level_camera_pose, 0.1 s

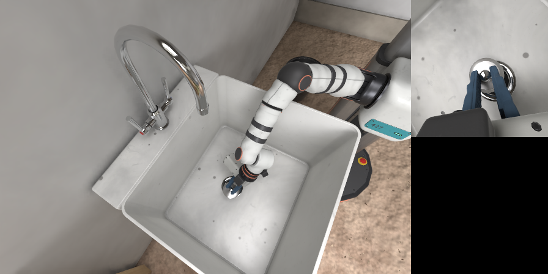R 34 798 164, -44 83 -33, -58 1 81, 20. Camera 1398, -9 89 45, 100 10 0
R508699291456583467442501581020

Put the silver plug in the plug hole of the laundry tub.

R510703295454584470445500584000
